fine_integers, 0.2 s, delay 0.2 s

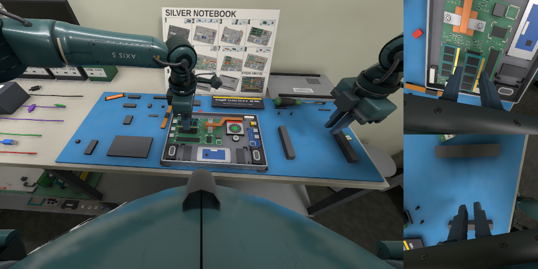R 401 -363 102, 1 0 -100, -99 -13 -1, 12. L 455 45 65, -1 0 -100, -100 6 1, 29. Base. Head 0 52. Camera 105 0 441, 62 0 -78, 0 -100 0
40095,-36263,10153,-23545,20645,-65,1179,45507,4489,6488,21438,-22864,-22,2882,0,0,0,-16,8989

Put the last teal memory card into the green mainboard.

40097,-36267,10151,-23541,20647,-64,1179,45501,4515,5383,21416,-22962,77,1682,-10,7,5,-21,8984
